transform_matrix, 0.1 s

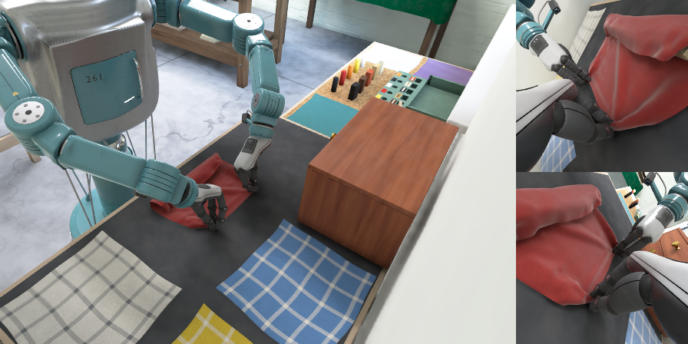R 674 -62 17, 28 4 -96, -13 99 1, 0, tips 14 41 125, 22 51 126, 4 46 125. L 653 92 17, 27 3 -96, -13 99 0, 0, tips 14 -42 125, 22 -51 126, 5 -45 124. Base. Camera 1104 -426 687, -48 57 -67, 73 68 6
right matrix: -0.951 -0.128 0.282 0.674 -0.121 0.992 0.044 -0.062 -0.285 0.007 -0.958 0.017; gripper: 0.000; thumb: 0.014 0.041 0.125; index: 0.022 0.051 0.126; middle: 0.004 0.046 0.125
left matrix: -0.952 -0.133 0.275 0.653 -0.129 0.991 0.034 0.092 -0.277 -0.003 -0.961 0.017; gripper: 0.000; thumb: 0.014 -0.042 0.125; index: 0.022 -0.051 0.126; middle: 0.005 -0.045 0.124
base: 0.000 0.000 0.000

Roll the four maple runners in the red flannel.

right matrix: -0.952 -0.129 0.279 0.672 -0.125 0.992 0.035 -0.065 -0.281 -0.001 -0.960 0.018; thumb: 0.020 0.083 0.103; index: 0.017 0.022 0.110; middle: 0.006 0.034 0.118
left matrix: -0.952 -0.133 0.274 0.650 -0.126 0.991 0.041 0.093 -0.277 0.004 -0.961 0.018; thumb: 0.021 -0.081 0.103; index: 0.017 -0.023 0.111; middle: 0.005 -0.036 0.118
